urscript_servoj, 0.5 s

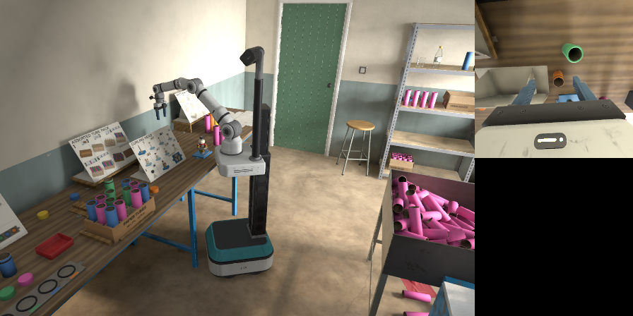R joints 44 45 61 0 74 -10, 543 -472 302, 0 0 -100, -56 -83 0, 76. Torso joints 590. Base. Camera 389 1907 1057, -17 -88 -43, -98 19 1
servoj([0.7735, 0.7898, 1.0717, -0.0009, 1.2854, -0.1792])
rq_move(79)
set_torso([0.590])
set_base([0.000, 0.000, 0.0000])

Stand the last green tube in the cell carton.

servoj([0.8590, 1.0023, 0.8866, -0.0055, 1.2498, -0.2218])
set_base([0.000, 0.000, -0.0004])
